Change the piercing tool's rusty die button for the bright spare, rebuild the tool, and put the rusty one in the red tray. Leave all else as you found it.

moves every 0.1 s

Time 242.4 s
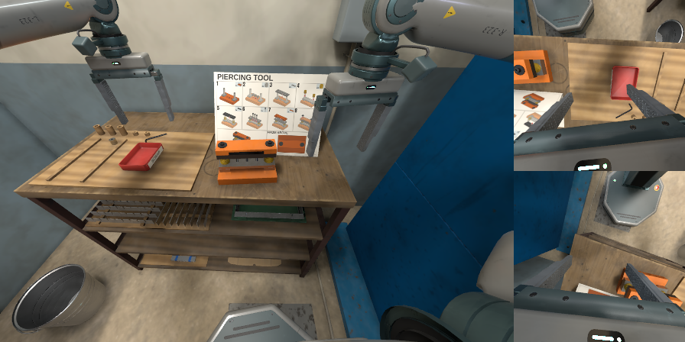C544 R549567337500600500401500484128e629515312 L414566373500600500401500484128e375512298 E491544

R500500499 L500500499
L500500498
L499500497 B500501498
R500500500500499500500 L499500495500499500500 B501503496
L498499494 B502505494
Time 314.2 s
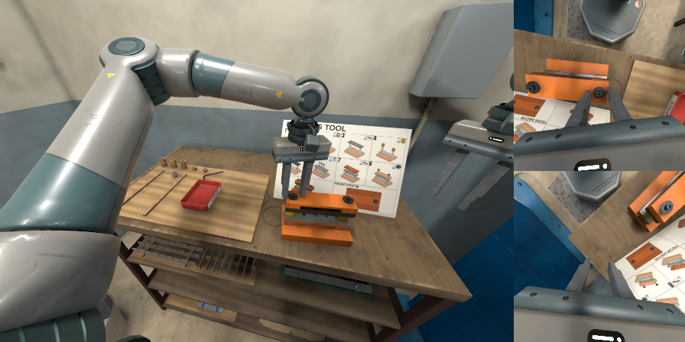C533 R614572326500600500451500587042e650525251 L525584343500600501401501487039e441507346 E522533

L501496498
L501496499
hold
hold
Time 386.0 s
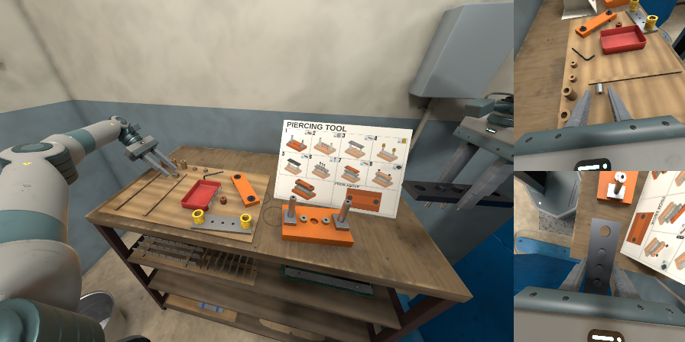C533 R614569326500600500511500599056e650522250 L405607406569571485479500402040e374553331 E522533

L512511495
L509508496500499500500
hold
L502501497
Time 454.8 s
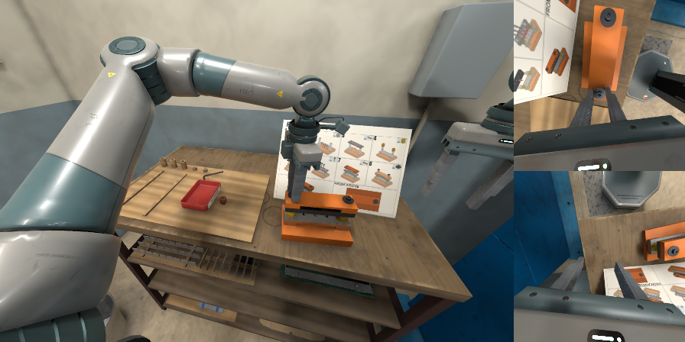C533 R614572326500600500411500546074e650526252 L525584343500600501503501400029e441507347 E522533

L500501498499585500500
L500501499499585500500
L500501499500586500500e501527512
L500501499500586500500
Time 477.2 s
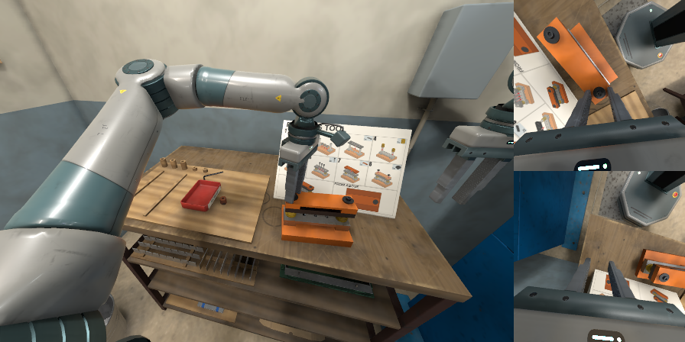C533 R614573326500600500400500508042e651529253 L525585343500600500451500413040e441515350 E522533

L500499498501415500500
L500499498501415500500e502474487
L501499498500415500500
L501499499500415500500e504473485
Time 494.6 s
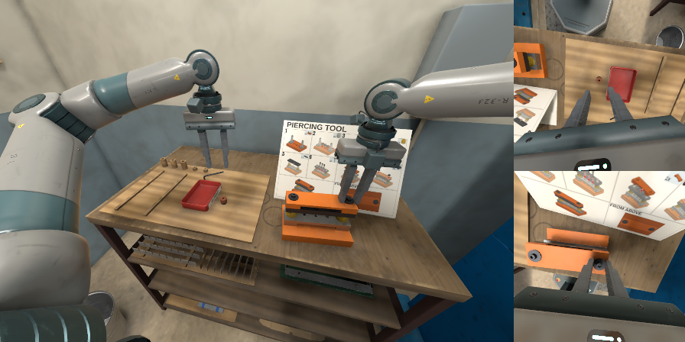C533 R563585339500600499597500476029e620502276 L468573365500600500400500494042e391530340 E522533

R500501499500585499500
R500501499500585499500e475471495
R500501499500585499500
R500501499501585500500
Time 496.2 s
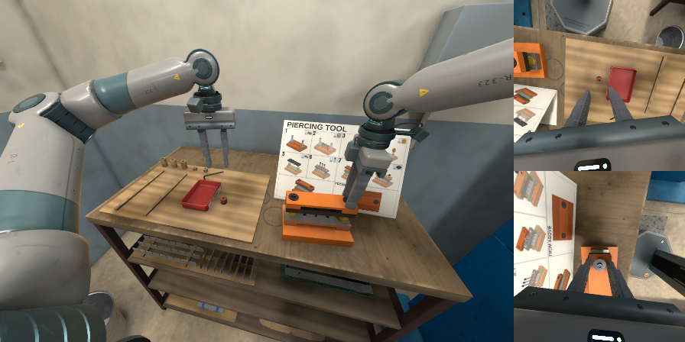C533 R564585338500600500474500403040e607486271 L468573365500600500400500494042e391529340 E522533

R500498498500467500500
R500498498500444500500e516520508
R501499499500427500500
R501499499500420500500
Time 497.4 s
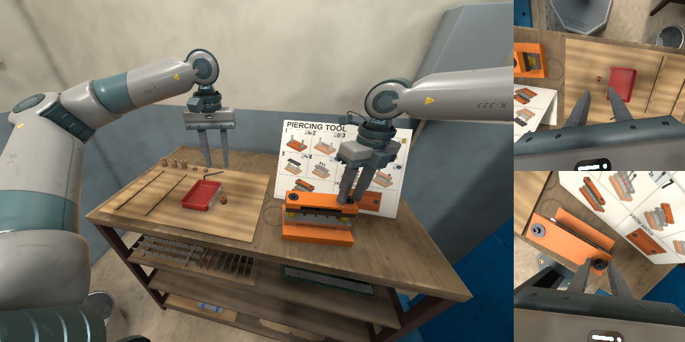C533 R564585338500600500593500537040e623508278 L468573365500600500400500494042e391529340 E522533

R501500498500415500500
R501500498500415500500e507523509
R500500499500415501500
R500499499500415501500
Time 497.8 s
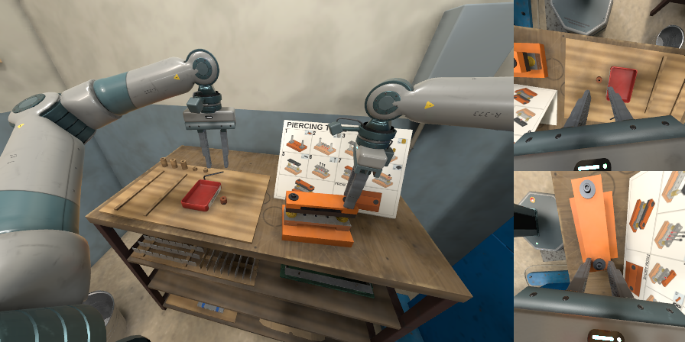C533 R564585338500600500529500596040e626515280 L468573365500600500400500494042e391529340 E522533

R500500499500415500500e503522509
R501500499500416500500
R501500499500417500500
R501499499500418500500e501519508
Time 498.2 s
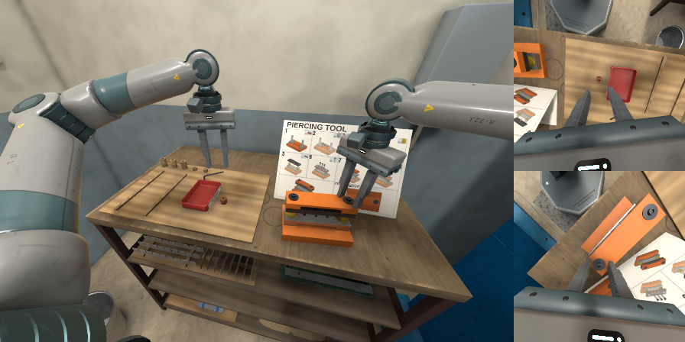C533 R563585338500600500454500589040e628522282 L468573365500600500400500494042e391530340 E522533

R501500498500419500500
R501500498500419500500
R500500498500419500500e499517508
R500500499500423500500
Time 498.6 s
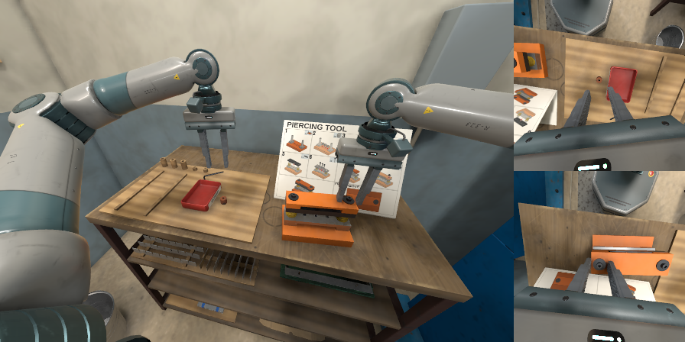C533 R564585338500600500403500523040e629527283 L468573365500600500400500494042e391529340 E522533

R500500499500443500500
R500500499500466500460
hold
hold
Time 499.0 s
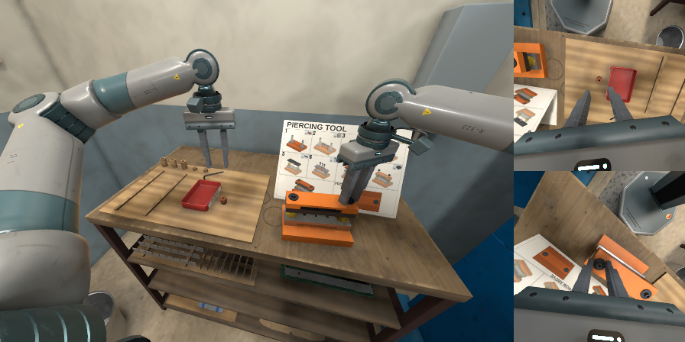C533 R563585338500600500407500464029e629530284 L468573365500600500400500494042e391529340 E522533

hold
R501500498500503500500
R501500498500523500500
R501500498500546500500e497490499
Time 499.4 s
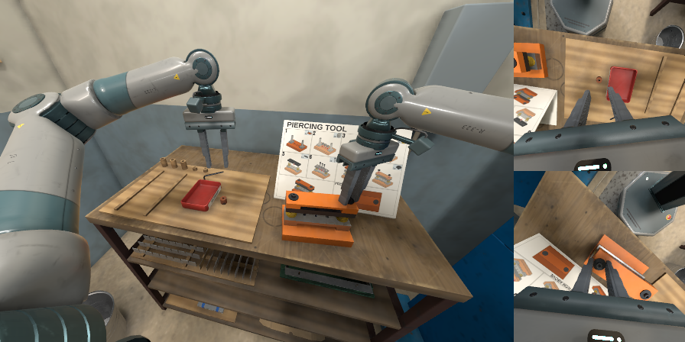C533 R564585338500600500405500468029e629530284 L468573365500600500400500494042e391529340 E522533

R501500498500566500500
R500500498500575500500
R500500498500579500500e495483497
R500500498500580500500
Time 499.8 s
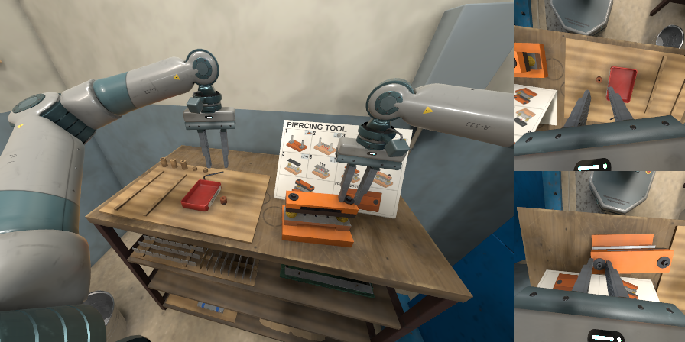C533 R564585338500600500407500538029e628526283 L468573365500600500400500494042e391529340 E522533

R500500498500582500500
R500500498500583500500e494481497
R500500498500584500500
R500500498500584500500
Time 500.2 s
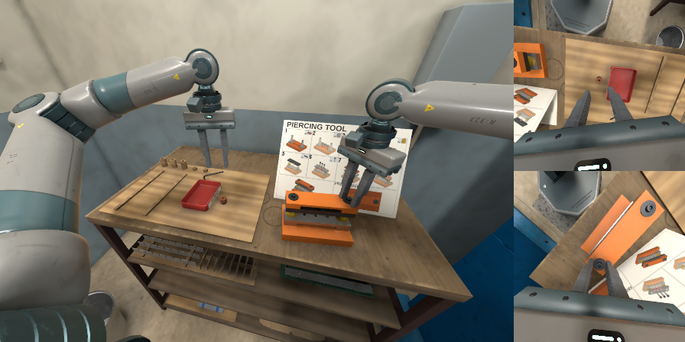C533 R564585338500600500469500595029e627520281 L468573365500600500400500494042e391529340 E522533

R500500499500585500500e491479497
R500500499500585500500
R500500499500585500500
R500500499500585500500e488477496
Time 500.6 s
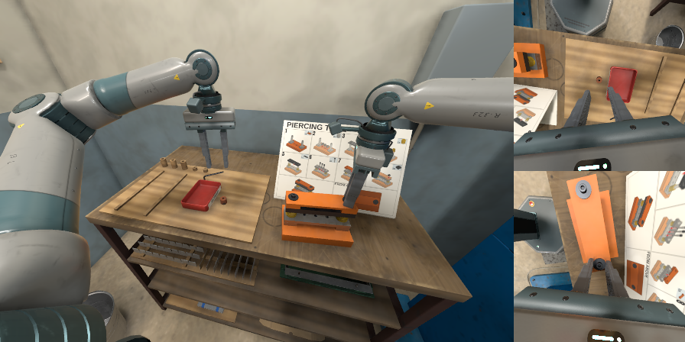C533 R564585338500600500544500590029e625513279 L468573365500600500400500494042e391530340 E522533

R500500499500585500500
R500500499500585500500
R500500499501585500500e485475495
R500500499501585500500
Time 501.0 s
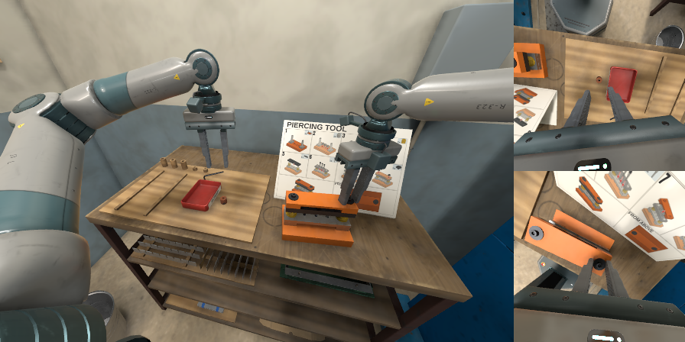C533 R564585338500600499599500511029e622506277 L468573365500600500400500494042e391530340 E522533

R500500500501585500500
R500500499500585500500e479472495
R500500499500585500500
R501500499500585499500
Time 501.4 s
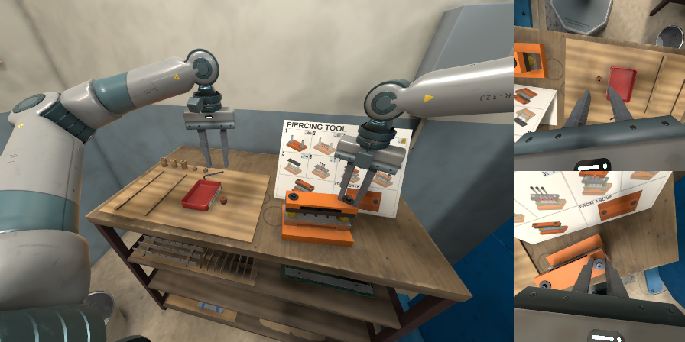C533 R563585338500600500571500429029e617497275 L468573365500600500400500494042e391529340 E522533

R501500499500585499500
R501500499500584499500
R501500499500567500500
R501500499500543500500
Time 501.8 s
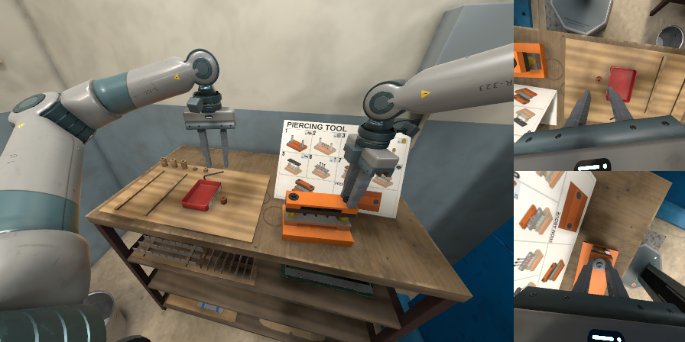C533 R564585338500600500492500400029e610489272 L468573365500600500400500494042e391529340 E522533

hold
hold
hold
hold
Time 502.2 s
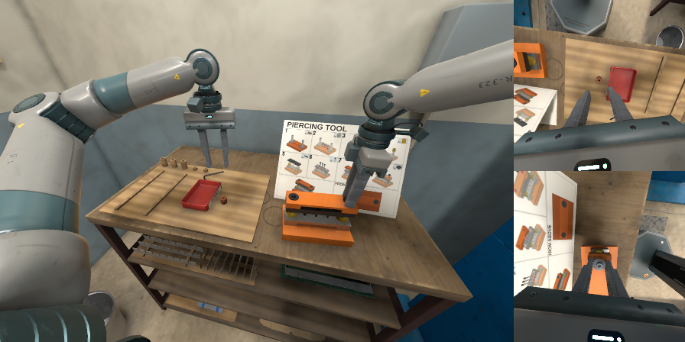C533 R564585338500600500475500403029e608487272 L468573365500600500400500494042e391529340 E522533

R501500499500500500510 L501499499500476500500
R501499499500496500500 L501499499500452500500e498493497
R501499499500475500500 L501499499500431500500
R500498498500451500500e513516507 L501499499500422500500
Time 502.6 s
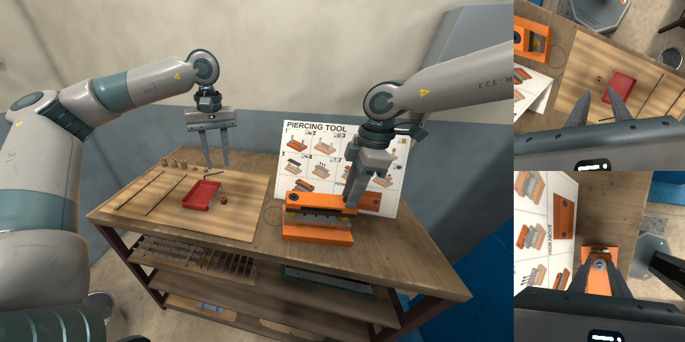C533 R564585338500600500480500402039e609488272 L468573365500600500409500459042e391528339 E522533

R500498498500431500500 L501500499500418500500
R501498499500421500500 L501502500500420499500e498491495
R501499499500417500500 L501509500500436499500
R501499499500416500500 L500518499500456500500
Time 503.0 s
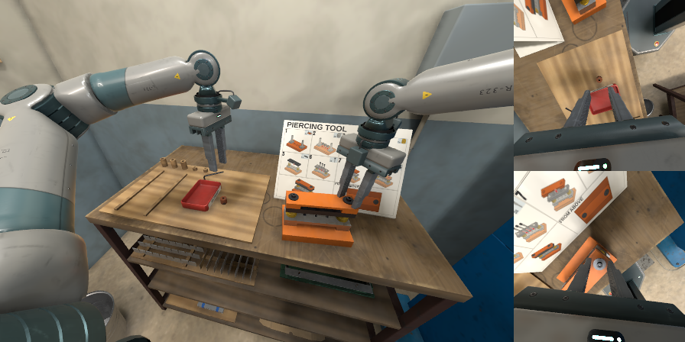C533 R563585338500600500543500410039e615495274 L468573366500600500460500408042e391525338 E522533

R501500499500416500500e518530511 L500530499500476500500
R501500499500416500500 L500539499
R500500499500415501500 L501545499
R500500498500415501500e512527509 L501547499
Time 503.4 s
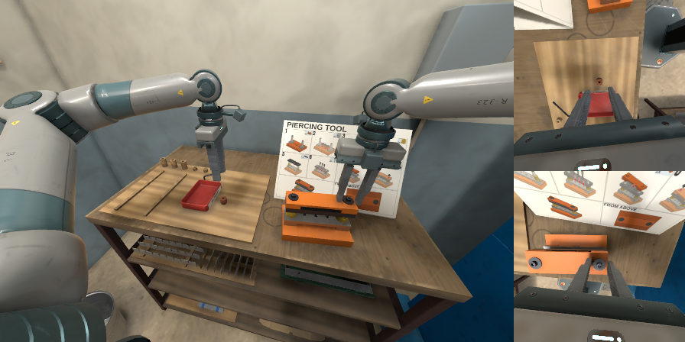C533 R563585339500600500599499487039e621504277 L468584366500600500489500401042e389529338 E522533

R501500498500415501500 L501548498
R501499498500416500500 L501548498
R501499498500416500500 L500544498e495519502
R501499499500415500500 L500539499e497516502
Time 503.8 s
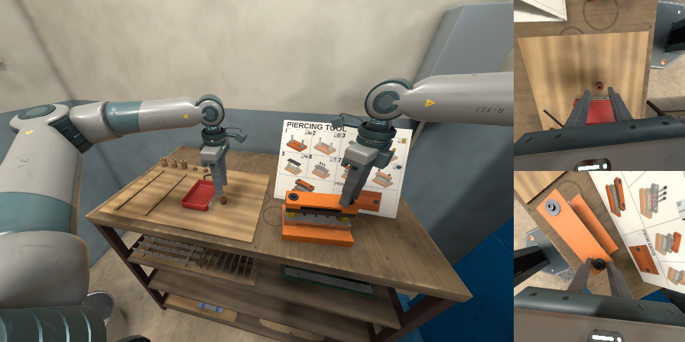C533 R564585338500600500573500569039e625511279 L468599366500600500489500401042e388535339 E522533

R501500499500415500500 L500527499
R500500499500415500500e504522509
R500500499500415500500
R500500498500416500500
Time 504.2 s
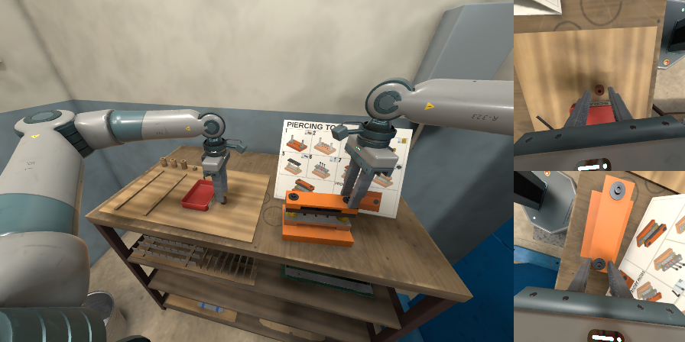C533 R564585338500600500492500600039e627518281 L468606366500600500489500401042e387538340 E522533

R500500498500417500500e502520508
R501500499500418500500
R501500499499418500500
R501499499500419500500e500518508 L501499499
